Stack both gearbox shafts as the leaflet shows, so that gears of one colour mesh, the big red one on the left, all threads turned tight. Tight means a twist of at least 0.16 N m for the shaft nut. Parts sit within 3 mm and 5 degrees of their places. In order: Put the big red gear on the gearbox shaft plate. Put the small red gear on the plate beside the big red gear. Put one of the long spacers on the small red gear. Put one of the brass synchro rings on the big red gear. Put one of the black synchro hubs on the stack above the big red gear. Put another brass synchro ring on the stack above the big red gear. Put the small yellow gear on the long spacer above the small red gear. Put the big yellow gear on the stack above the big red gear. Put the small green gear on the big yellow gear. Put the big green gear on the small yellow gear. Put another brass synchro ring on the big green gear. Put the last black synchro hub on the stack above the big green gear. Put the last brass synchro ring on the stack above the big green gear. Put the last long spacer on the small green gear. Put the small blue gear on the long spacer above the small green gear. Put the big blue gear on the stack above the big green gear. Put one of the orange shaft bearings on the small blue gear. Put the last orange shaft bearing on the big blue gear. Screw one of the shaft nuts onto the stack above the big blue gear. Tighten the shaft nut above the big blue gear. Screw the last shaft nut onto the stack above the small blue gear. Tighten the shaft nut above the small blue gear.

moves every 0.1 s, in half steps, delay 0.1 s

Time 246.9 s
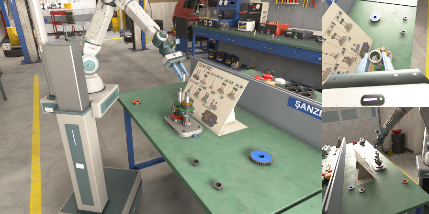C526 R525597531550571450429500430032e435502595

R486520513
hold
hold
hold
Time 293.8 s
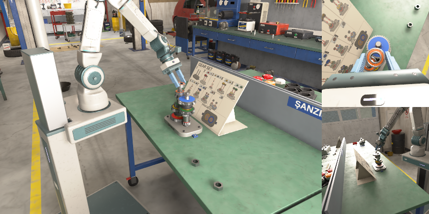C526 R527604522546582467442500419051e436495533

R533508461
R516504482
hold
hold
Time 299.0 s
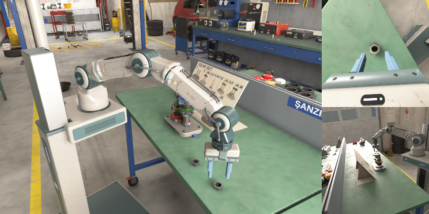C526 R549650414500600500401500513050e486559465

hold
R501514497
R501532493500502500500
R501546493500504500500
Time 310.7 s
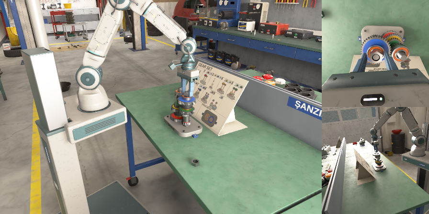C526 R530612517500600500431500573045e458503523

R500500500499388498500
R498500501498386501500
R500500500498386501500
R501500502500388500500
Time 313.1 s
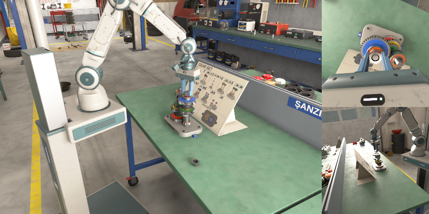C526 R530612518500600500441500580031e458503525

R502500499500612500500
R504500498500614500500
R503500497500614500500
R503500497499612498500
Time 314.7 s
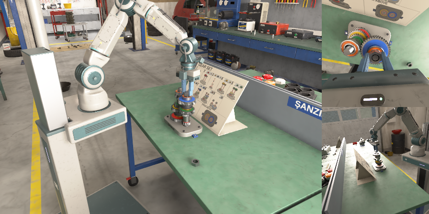C526 R530612518500600501553501415031e461510551

R498500495498528501500
hold
hold
R499500498500500500500
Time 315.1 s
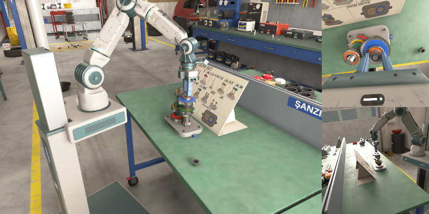C526 R530612518500600501534501406031e462511553

hold
hold
hold
R500500500500500500500
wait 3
R500500500500500500514
hold
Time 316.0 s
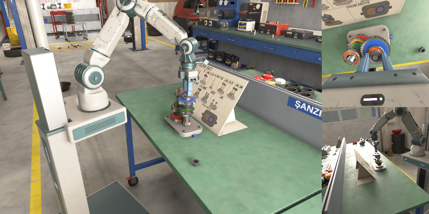C526 R530612518500600501533501406031e462511553

hold
R499500498500470500500
R498500496498426501500
R498500495500396500500
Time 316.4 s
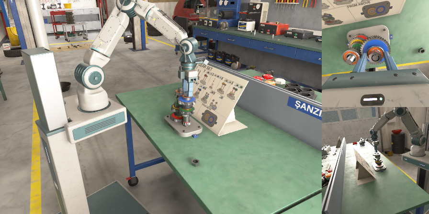C526 R530613518500600501546500411045e461510550

R499500498500388500500
R500498500500388500500
R501498502500388500500
R500500500500388500500
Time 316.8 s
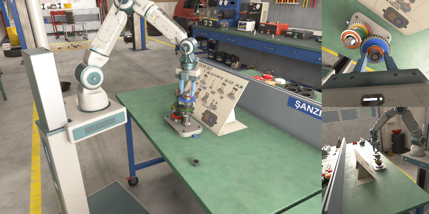C526 R530612518500600500596500471045e460507542

R500500500500386500500
R500500500500386500500
R500498500500388500500
R500500500500388500500
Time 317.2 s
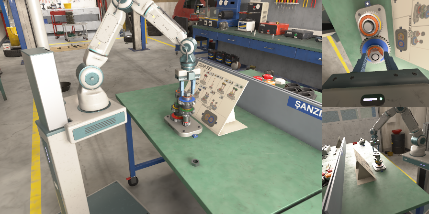C526 R530612518500600500587500549045e459505535

R500500500500388500500
R500500500500388500500
R500500500500388500500
R500500500500388500500
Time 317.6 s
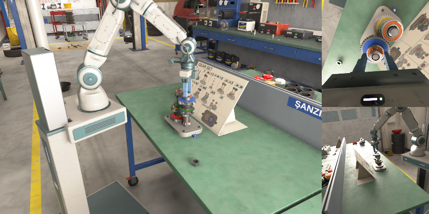C526 R530612518500600500525500597045e459504530

R500500500500386500500
R500498500500386500500
R500498500500388500500
R500500500500388500500
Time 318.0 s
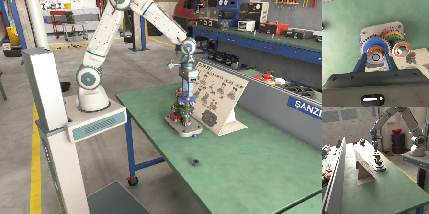C526 R530612517500600500447500585045e459503524

R500500500499388498500
R500500500499388498500
R498500501500388500500
R500500500498388501500
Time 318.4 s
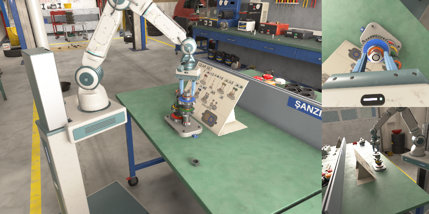C526 R530612517500600500402500521045e458503520

R500500500500386500500
R500500500500386500500
R500500500500388500500
R500500500499416498500
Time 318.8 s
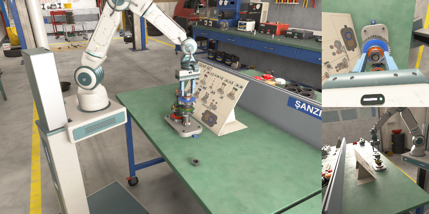C526 R530612517500600500417500444045e458503515

R500500500500458500500
R498500501500490500500
hold
R500500500500502500479
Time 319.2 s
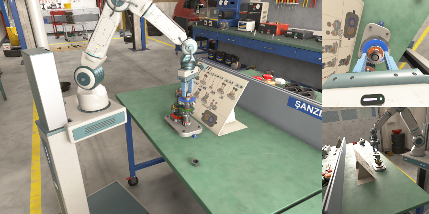C526 R530613518500600500436500423045e458503514

hold
hold
hold
hold
R500500500500528500491
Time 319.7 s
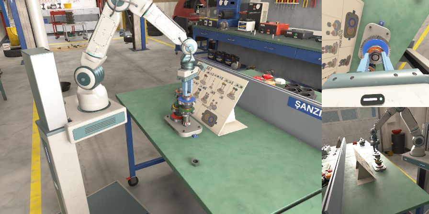C526 R530612518500600500436500423031e458503514

R500500500500572500500
R500500500500602500500
R500500500500610500500
R500500500500612500500
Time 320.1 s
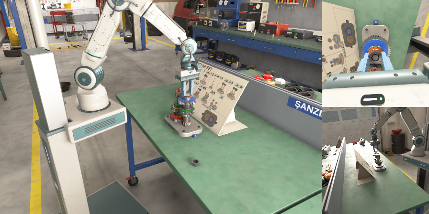C526 R530612518500600500406500465031e458503518

R500500500500614500500
R500500500500614500500
R502500499502612499500
R502500499502612499500
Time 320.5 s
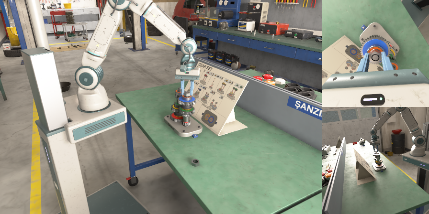C526 R530613518500600500410500544031e458503522

R502500499500612500500
R502500499500614500500
R501500497500614500500
R501500497500612500500
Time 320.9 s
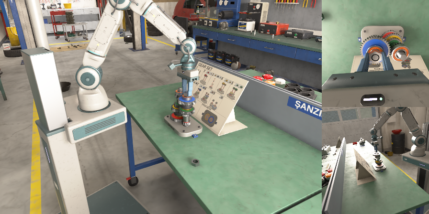C526 R530613518500600500469500595031e459503527

R501500497500612500500
R501500497500614500500
R501500497500614500500
R501500497500612500500
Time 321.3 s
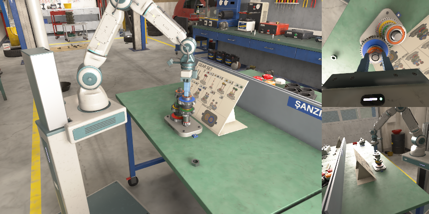C526 R530613518500600500547500588031e459504533

R501500497500612500500
R501500497500614500500
R500500496500614500500
R500500496499614498500e504510538
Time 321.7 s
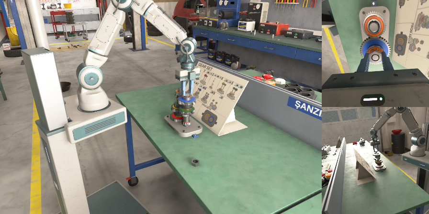C526 R530613518500600500596500527031e460505538

R500500496499612498500
R500502496500612500500
R500502496499614498500
R500502496499614498500
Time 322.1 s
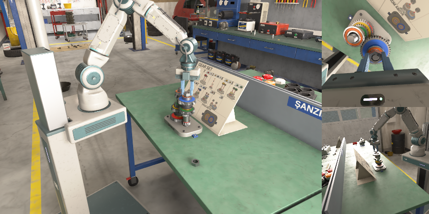C526 R530613518500600500586501450031e461508546

R499502494500612500500
R499500494500584500500
R498500496497542499500
hold
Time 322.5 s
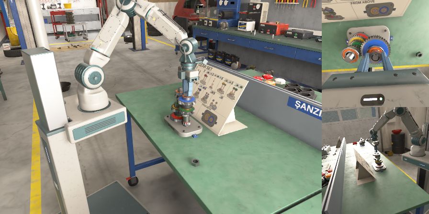C526 R530613518500600501536501407031e462511552

hold
R498500496500500500514
hold
hold
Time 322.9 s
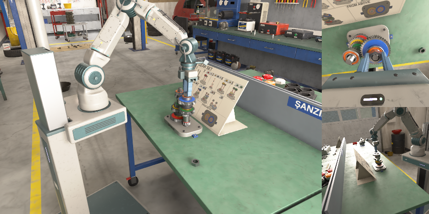C526 R530613518500600501534501406044e462511552

R499502498
hold
R500500500500472500500
R500500500500428500500
